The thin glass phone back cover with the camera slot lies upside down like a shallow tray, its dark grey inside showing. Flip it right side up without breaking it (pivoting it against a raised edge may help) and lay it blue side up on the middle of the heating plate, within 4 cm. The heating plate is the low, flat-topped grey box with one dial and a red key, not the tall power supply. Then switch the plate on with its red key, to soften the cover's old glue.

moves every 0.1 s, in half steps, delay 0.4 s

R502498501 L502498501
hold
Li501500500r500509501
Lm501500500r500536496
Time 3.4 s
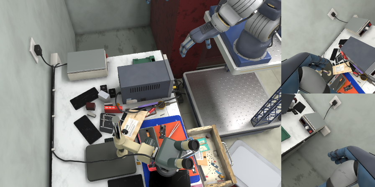C558 R523686508500600500402500481080t513490603i518589604m503590605r489590602e610588520 L551654395500600500598500519080t513510603i518411604m503411605r489410602e634587450

Li502500500m502500500r502554473
Lr502544457
Lr502520462
hold
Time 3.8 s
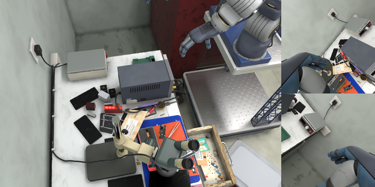C558 R523686508500600500402500481080t513490603i518589604m503590605r489590602e610588520 L550654395500600500598500519080t513510603i518411604m504411605r489423603e634587450

Lr500501494
Lt500499500i500501500m500501500r500500496
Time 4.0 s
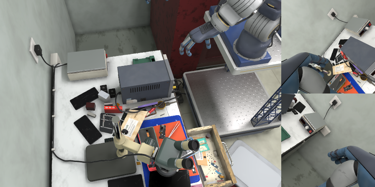C558 R523686508500600500402500481080t513490603i518589604m503590605r489590602e610588520 L550654395500600500598500519080t513510603i520411604m505411605r491464578e634587450

L501500498498504499500t500488501i500515501m500512500r500499497
L499502494497508498500t500488501
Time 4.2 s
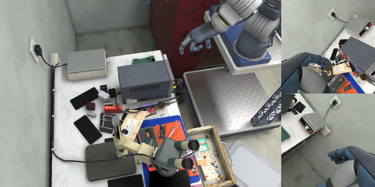C558 R523686508500600500402500481080t513490603i518589604m503590605r489590602e610588520 L550654395500600500598500519080t513510603i520411604m505411605r491467561e634587450

R503498500 L493506490495516494500t500486501i500513500m500512500
L489510484492526491500t500488500i500511500m500512500
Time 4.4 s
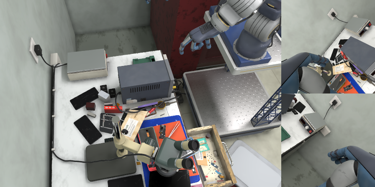C558 R523686508500600500402500481080t513490603i518589604m503590605r489590602e610588520 L551654395500600500598500519080t513510603i520412604m505411605r491467558e634587450

L483512480490532487500t500487500i500512500m500512500
L481514476486536485500t500487500i500512500m500512500
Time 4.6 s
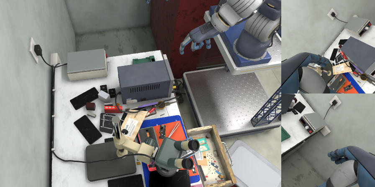C558 R523686508500600500402500481080t513490603i518589604m503590605r489590602e610588520 L550654395501600499599499516067t513501604i520423606m505420605r491466556e634587450

L481518476486540485500t500489500i500505500m500512500
L481518476486540485500t500495500i500505500m500505500
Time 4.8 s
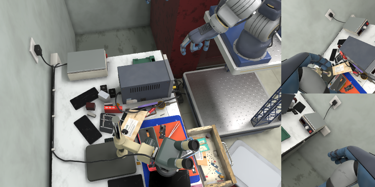C558 R523686508500600500402500481080t513490603i518589604m503590605r489590602e610588520 L549655394503600497599497510058t513496605i520427605m505424605r491466556e631587447

L481516476486540485500t500497500m500505500
L479516475486540485500t500497499m500503499
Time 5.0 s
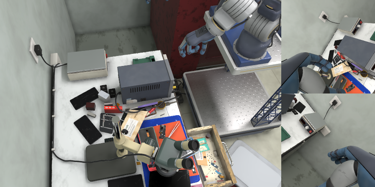C558 R523686508500600500402500481080t513490603i518589604m503590605r489590602e610588520 L547657390509599490599491494039t513487605i520437605m505434605r491466556e626588444

L481518476486540485500t501482495i499509498m500510497r500500498
L481518476485540484500t500492498i500505499m500504499r500500499
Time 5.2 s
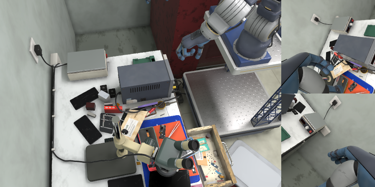C558 R523686508500600500402500481080t513490603i518589604m503590605r489590602e610588520 L545658388511598485598486484030t513482605i520439605m505439605r491466556e621589440

L481518476485540484500t501484495i499509497m500508497r500500498
L481520476486540485500t499509503i501495501m500495502r500500501
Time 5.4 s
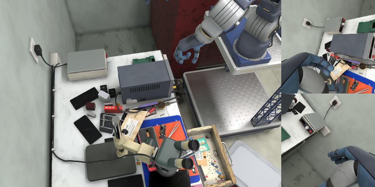C558 R523686508500600500402500481080t513490603i518589604m503590605r489590602e610588520 L543660385514597478593480470027t513481605i520441605m505441605r491466556e617591436

L478532476486540485500
L475546479486540485500m500494502
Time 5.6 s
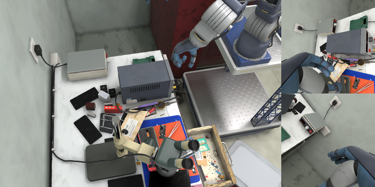C558 R523686508500600500402500481080t513490603i518589604m503590605r489590602e610588520 L540662382516594471587473458013t513472603i519446605m505446604r491466555e612592433

L473562480486540485500
L470574480485540486500
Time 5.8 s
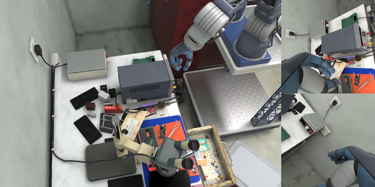C558 R523686508500600500402500481080t513490603i518589604m503590605r489590602e610588520 L537665379516591461575463445006t513467601i519449604m505448603r491466554e608595430

L470584480485540486500
L469586482486540485500
